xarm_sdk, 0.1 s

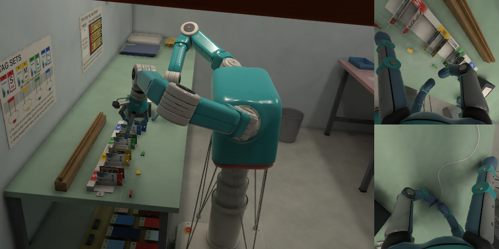R 322 -261 1, -1 -1 -100, -53 85 0, 13, tips 0 -13 111, 95 0 110, 0 13 111, -96 0 109. L 435 178 186, 21 -17 -96, 98 -2 22, 13, tips 0 13 111, 95 0 109, 0 -14 111, -96 0 109. Base. Camera 227 1302 788, 0 -89 -46, -100 -5 8
right.set_servo_cartesian([322.1, -260.9, 0.5, -179.8, -0.9, -147.8])
right.set_gripper_position(86)
right.move_thumb(0.0, -13.2, 111.1)
right.move_index(94.7, 0.0, 110.0)
right.move_middle(0.0, 12.9, 111.3)
right.move_ring(-96.2, 0.0, 108.7)
left.set_servo_cartesian([435.2, 177.9, 186.2, 167.4, 9.5, 86.9])
left.set_gripper_position(90)
left.move_thumb(0.0, 13.1, 111.1)
left.move_index(95.3, 0.0, 109.4)
left.move_middle(0.0, -13.6, 111.4)
left.move_ring(-96.2, 0.0, 108.6)
base.move(0.0, 0.0, 0.0)

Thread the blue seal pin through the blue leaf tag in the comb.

right.set_servo_cartesian([322.4, -260.5, -2.2, -179.8, -0.9, -147.7])
right.set_gripper_position(96)
right.move_thumb(0.0, -13.3, 111.4)
right.move_index(96.6, 0.0, 108.1)
right.move_middle(0.0, 14.4, 111.6)
right.move_ring(-95.7, 0.0, 109.1)
left.set_servo_cartesian([435.4, 177.9, 186.4, 167.4, 9.5, 86.9])
left.set_gripper_position(92)
left.move_thumb(0.0, 13.7, 111.3)
left.move_index(97.1, 0.0, 108.4)
left.move_middle(0.0, -13.6, 110.6)
left.move_ring(-96.7, 0.0, 108.0)
base.move(0.2, 0.0, 0.0)
